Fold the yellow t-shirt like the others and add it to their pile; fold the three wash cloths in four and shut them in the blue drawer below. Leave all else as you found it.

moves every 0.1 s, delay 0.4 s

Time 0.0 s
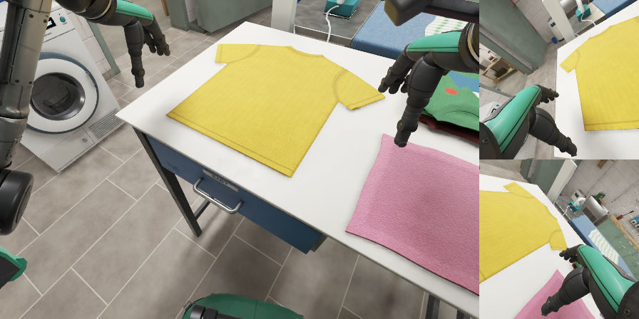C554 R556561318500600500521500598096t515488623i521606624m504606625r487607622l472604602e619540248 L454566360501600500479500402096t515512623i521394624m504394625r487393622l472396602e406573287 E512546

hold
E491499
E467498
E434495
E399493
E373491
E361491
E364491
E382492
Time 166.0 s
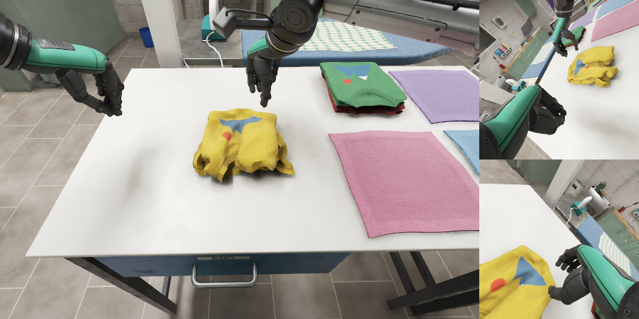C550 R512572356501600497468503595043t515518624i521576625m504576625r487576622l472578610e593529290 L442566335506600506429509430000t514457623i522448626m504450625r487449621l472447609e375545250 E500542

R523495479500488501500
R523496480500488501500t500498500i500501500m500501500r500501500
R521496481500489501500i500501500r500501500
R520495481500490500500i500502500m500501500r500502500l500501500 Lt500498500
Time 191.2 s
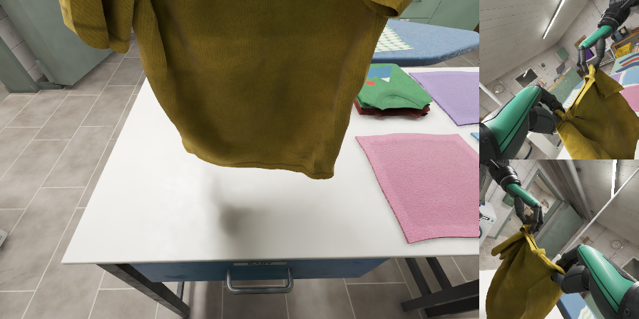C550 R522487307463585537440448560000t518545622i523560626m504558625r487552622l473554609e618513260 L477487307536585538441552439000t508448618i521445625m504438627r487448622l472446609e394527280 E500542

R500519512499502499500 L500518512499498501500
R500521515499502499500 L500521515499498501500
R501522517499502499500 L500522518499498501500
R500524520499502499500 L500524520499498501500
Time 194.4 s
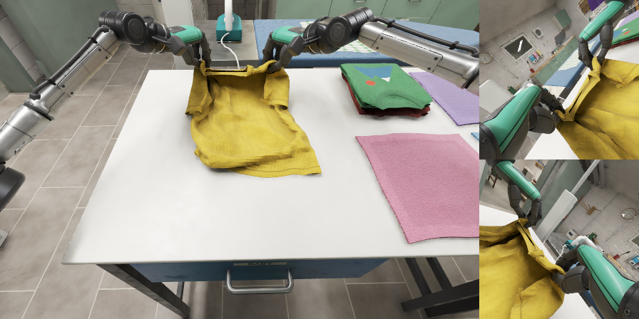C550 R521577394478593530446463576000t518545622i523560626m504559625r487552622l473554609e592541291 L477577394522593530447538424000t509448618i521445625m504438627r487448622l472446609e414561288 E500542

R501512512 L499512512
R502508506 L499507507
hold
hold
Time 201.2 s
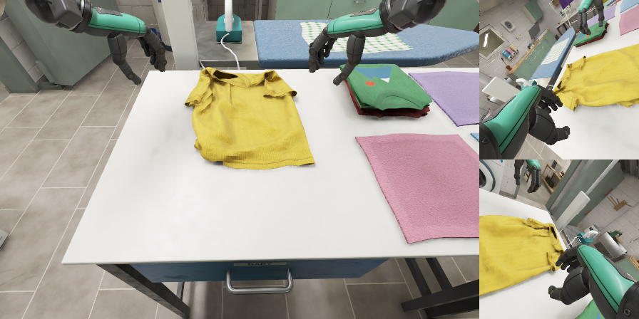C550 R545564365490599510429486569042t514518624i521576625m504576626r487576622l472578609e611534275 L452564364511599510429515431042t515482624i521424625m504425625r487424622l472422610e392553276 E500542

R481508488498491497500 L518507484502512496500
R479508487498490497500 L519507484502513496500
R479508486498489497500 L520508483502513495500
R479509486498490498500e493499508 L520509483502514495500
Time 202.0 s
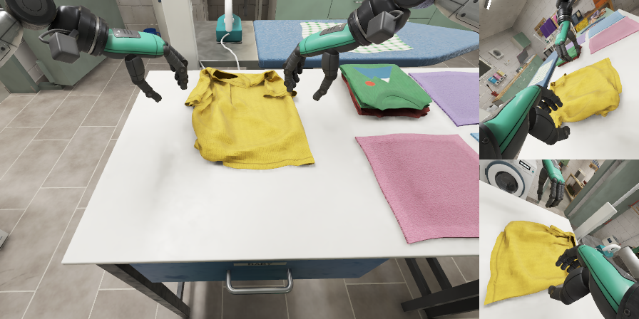C550 R532570356495600503415494552042t514518624i521576625m504576626r487576622l472578609e607535279 L465569353522597512415525455042t515482624i521424625m504425625r487424622l472422610e392559272 E500542

R485511491499493498500 L514510489501511496500
R489510493499494499500 L511510492500509496500
R491510496500495499500 L508509495500508497500
R494511498500497500500 L506510497500507498500
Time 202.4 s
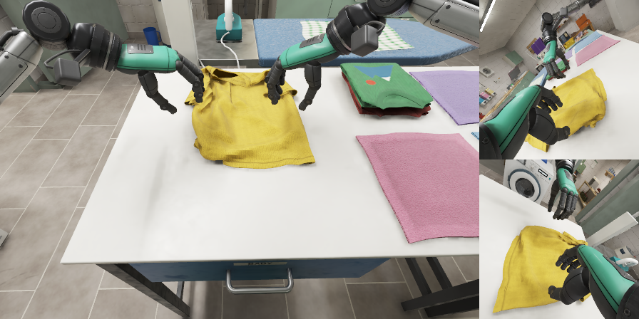C550 R524573351498600501408498539042t514518624i521576625m504576626r487576622l472578609e604535282 L473572347531595510410533472042t515482624i521424625m504425625r487424622l472422610e394563271 E500542

R496513498500498500500 L504512498500506498500
R497515499500498500500 L503514499500505498500
R496517499500498500500 L503515499500505498500
R497518499500498500500 L502516499500505498500
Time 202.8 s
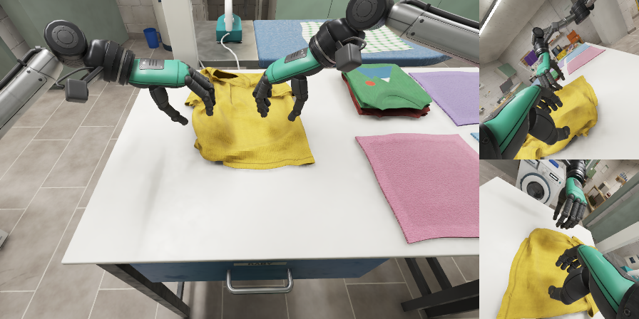C550 R519578348500600500405500531042t514518624i521576625m504576626r487576622l472578609e602537284 L478576343537593506408537485042t515482624i521424625m504425625r487424622l472422610e396567272 E500542

R497517499500498500500 L502516499500505498500
R498515499 L502514500500504499500
R499514499500499500500 L502513499500503499500
R499510500 L501509499
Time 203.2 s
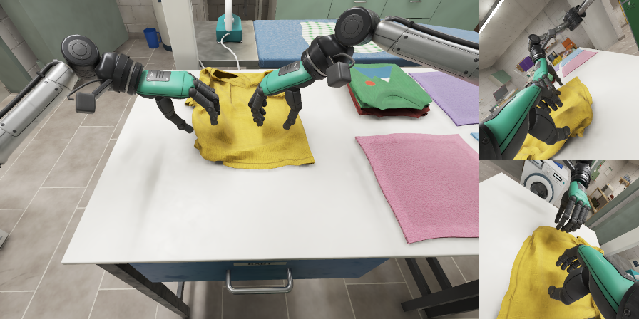C550 R518585348500600500404500528042t514518624i521576625m504576626r487576622l472578609e601540285 L480582343540592503409540493042t515482624i521424625m504425625r487424622l472422610e399570272 E500542

R499507500 L501506499500501499500
L500502500500501500500
hold
Rt501500500
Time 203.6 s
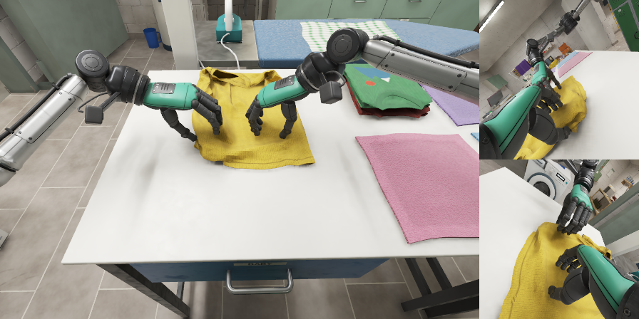C550 R517591348500600500403500526042t514518624i521576625m504576626r487576622l472578609e600543285 L481588342542591500409542498042t515482624i521424625m504425625r487424622l472422610e401572272 E500542

hold
hold
L500498500
L500496499
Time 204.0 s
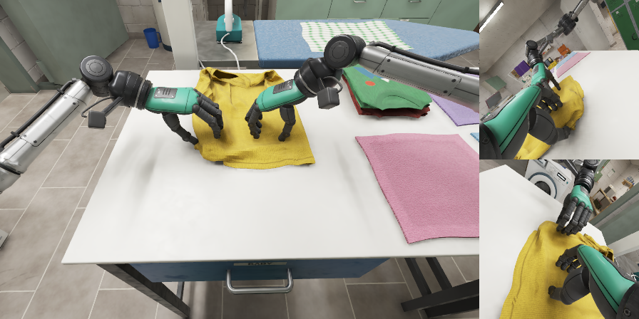C550 R517593348500600500403500526042t515518624i521575625m504576625r487576622l472578609e600544285 L481590342542591500409542499042t515482624i521424625m504425625r487424622l472422610e402573273 E500542

L500495498
Rt500499500 L500495498
L503496498
L505498498
L507500498
Ri500501500 L507501498
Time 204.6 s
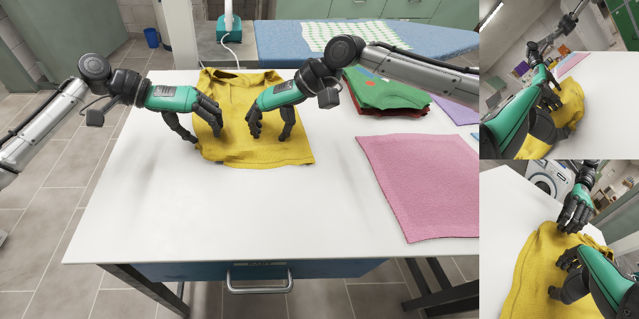C550 R517593348500600500403500526042t515518624i521575625m504576625r487576622l472578609e600544285 L481589342542591500409542499042t515482624i521424625m504425625r487424622l472422610e401573272 E500542

L505503499
L502504500
L500505500
Rm499501500 L500504500
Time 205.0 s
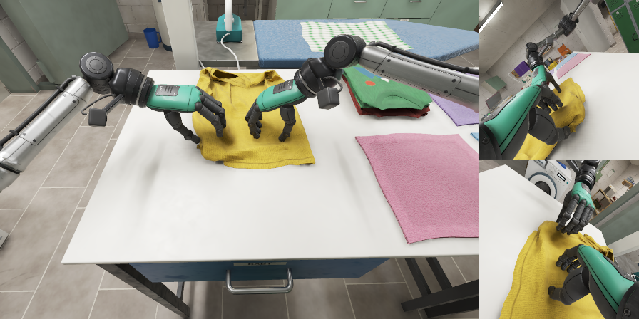C550 R517593348500600500403500526043t515518624i521575625m504576625r487576622l472578609e600544285 L483588341542591500409542499042t515482624i521424625m504425625r487424622l472422610e401573273 E500542

L500503500
hold
Rt501500500m500501500 L498500499
L496500499
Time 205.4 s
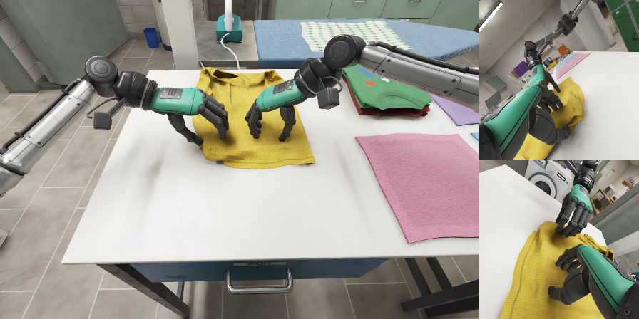C550 R517593348500600500403500526043t515518624i521576625m504576625r487576622l472578609e600544285 L484590341542591500409542499042t515482624i521424625m504425625r487424622l472422610e402573273 E500542

L493500498
L490500497
Rm501500501 L487499496
L486499496e489496493
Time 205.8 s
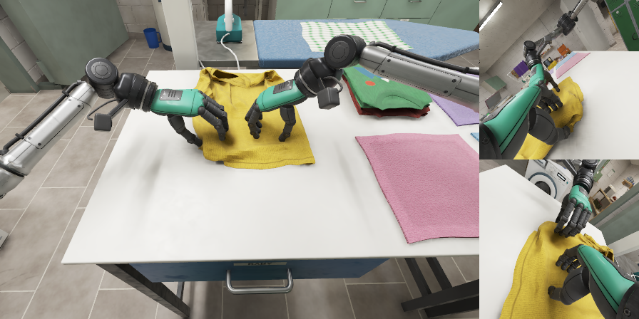C550 R517593348500600500403500526043t515518624i521576625m503576625r487576622l472578609e600544285 L483590341542591500409542499042t515482624i521424625m504425625r487424622l472422610e402574272 E500542

Rt500501500 L484500496
L484500496
Rt499500500 L484499495
L485500496
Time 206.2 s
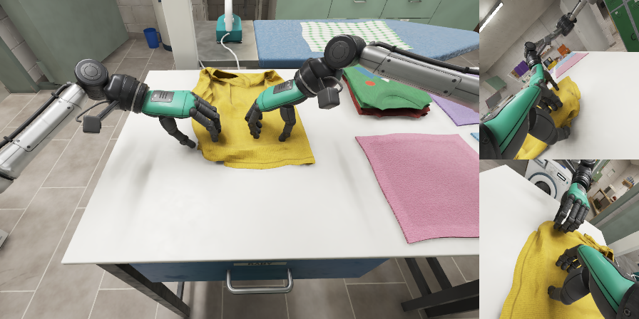C550 R517593348500600500403500526043t515518624i521576625m504576625r487576622l472578609e600544285 L479590339542591500409542499042t515482624i521424625m504425625r487424622l472422610e400573270 E500542

Ri500500501 L487500496
L488500497
Rm500501500 L491499498
L495499498
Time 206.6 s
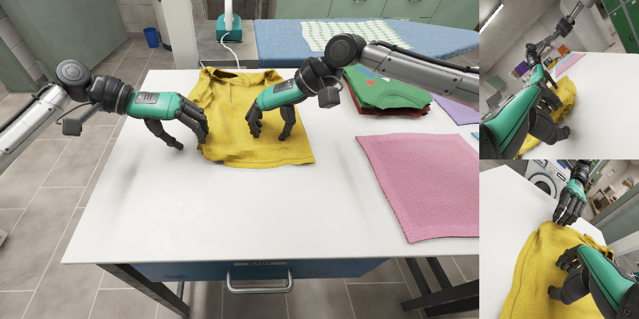C550 R517593348500600500403500526043t515518624i521576625m504576626r487576622l472578609e600543285 L472590337542591500409542499042t515482624i521424625m504425625r487424622l472422610e395572267 E500542

Ri500500499 L498500499
Rm499500500
hold
hold
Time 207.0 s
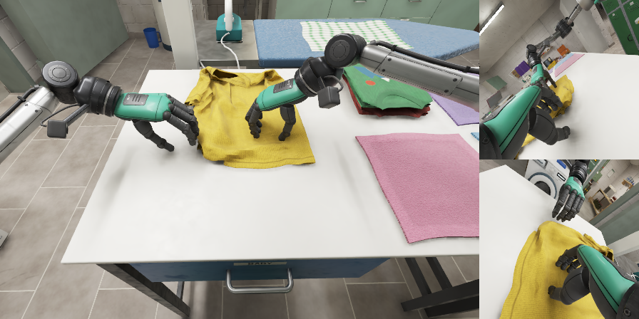C550 R517593348500600500403500526043t515518624i521576626m504576625r487576622l472578609e600543285 L468590336542591500409542499042t515482624i521424625m504425625r487424622l472422610e393571264 E500542

R501497500 L499496500
R501492500e501494500 L497493501500499501500
R502486501e501491500 L495488501501499503500
R503482502500501500500 L494486501500498503500
R504481502m501500500 L494485502500498503500
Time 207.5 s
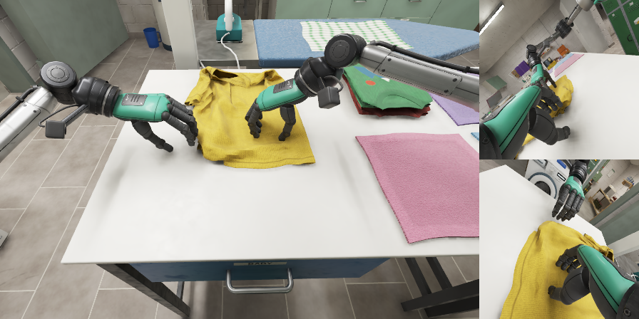C550 R517593348500600500403500526043t515518624i521576625m504576625r487576622l472578609e600543285 L468590336542591500409542499042t515482624i521424625m504425625r487424622l472422610e393571264 E500542

R504484502500501500500 L494487503500498503500
R505487505500501501500 L494490505500498502500
R507490507501501501500 L495493508500497501500t500501500m500499500
R510491510501501503500 L495493512500497501500
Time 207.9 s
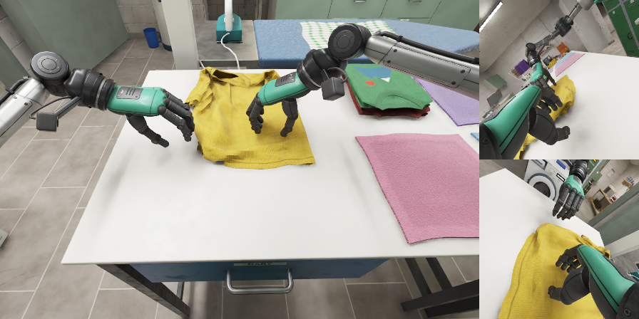C550 R517588348500600500403500526043t515518624i521576625m503576625r487576622l472578609e600541285 L466586337540592501408540498042t515482624i521424625m504425625r487424622l472422610e392569265 E500542

R512492513501501504500 L495493516500496501500
R515492517501501505500 L496494520500496501500
R516492520502502506500t500499500i500501500m500501500r500501500 L496495523500496501500i500499500r500499500
R518493522502502506500 L496494525500495500500
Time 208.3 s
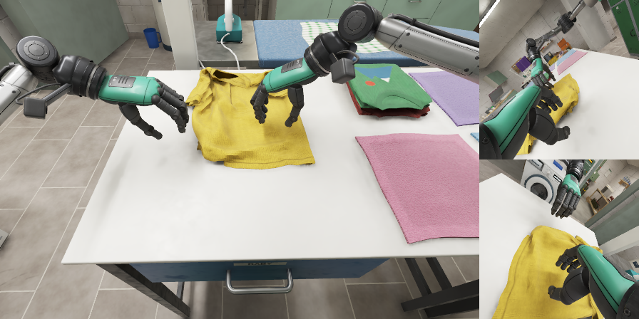C550 R520583350499600500404499527043t515518624i521576625m504576625r487576622l472578609e601539285 L463582339537593502407537495043t515482624i521424625m504425625r487424622l472422610e391567266 E500542

R519494523502501507500l500501500 L496494526500495500500t500501500i500499500m500499500l500499500
R519494524503501507500 L495495528500495501500
R519494524503501508500 L496495529500495501500
R519494524503502508500e496501503 L497496528501495501500
